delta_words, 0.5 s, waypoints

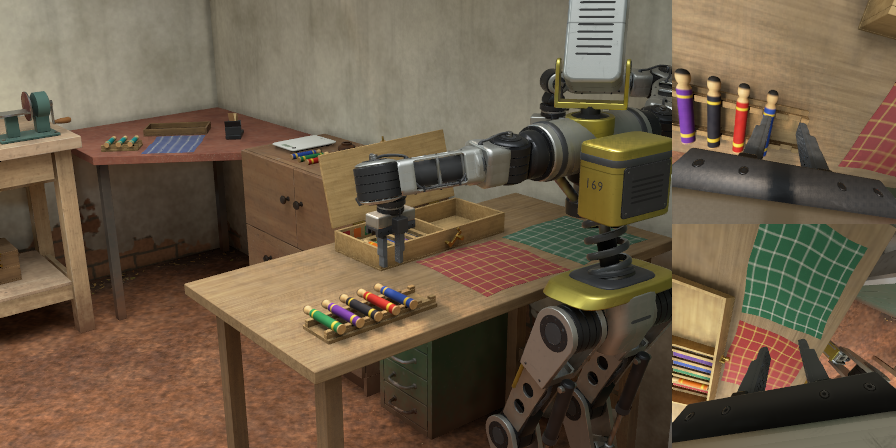R 547 592 2201, 0 100 0, 94 0 -34, 40. L 103 732 1881, 0 100 0, 82 0 58, 36. Base. Camera 833, -1 32 95, 100 4 0

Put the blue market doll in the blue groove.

R up 1 tipaway 0 L right 2 down 11 near 46 tipaway 0 B499500500
